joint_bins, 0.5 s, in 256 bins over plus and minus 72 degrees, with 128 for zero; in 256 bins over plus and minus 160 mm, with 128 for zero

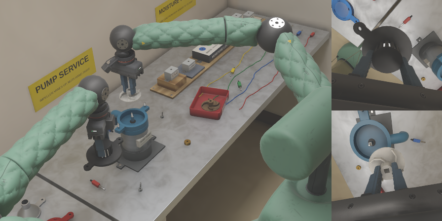R joints 109 23 -100 80 -74 90 -55, 886 -32 255, 1 0 -100, 94 35 1, 22. L joints 113 50 -98 115 106 -92 111, 682 199 256, 0 0 -100, 73 -69 0, 55. Torso joints 511. Camera -331 654 1199, 66 -45 -60, -60 -79 -6

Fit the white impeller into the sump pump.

126 129 127 139 127 124 146 1 128 128 128 128 128 128 128 105 128
